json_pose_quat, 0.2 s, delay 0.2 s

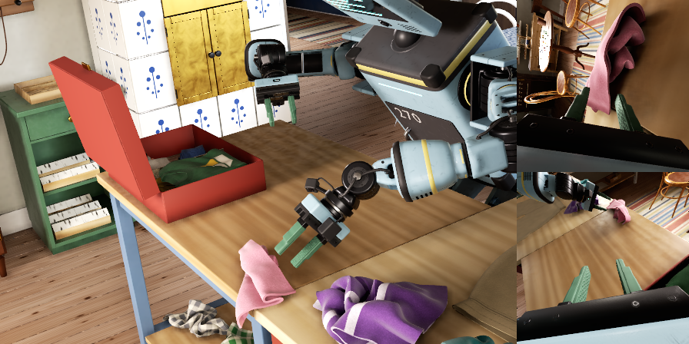R 485 -92 198, 35 74 -58, 90 -43 1, 45. L 721 288 58, 77 -20 -61, -62 0 -79, 45. Base. Camera 1375 1458 791, -43 -82 -38, -86 50 -11
{"right": {"position": [0.485, -0.092, 0.198], "rotation": [0.244, -0.749, -0.477, -0.390], "gripper": 0.045}, "left": {"position": [0.721, 0.288, 0.058], "rotation": [0.244, -0.602, 0.664, -0.371], "gripper": 0.045}, "base": [0.000, 0.000, 0.000]}

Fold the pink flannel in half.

{"left": {"position": [0.730, 0.288, 0.039], "rotation": [0.244, -0.603, 0.663, -0.370]}}
